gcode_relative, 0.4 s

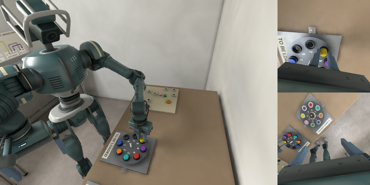R 476 -271 1165, 0 0 -100, -18 -98 0, 110. L 518 106 919, 0 0 -100, 97 24 0, 23. Base. Camera 866 -233 1542, -58 59 -56, 75 66 -9

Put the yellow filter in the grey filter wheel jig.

T2 G91 G1 X0.0 Y-0.4 Z-6.7 A0.0 B0.0 C0.0 S16.8
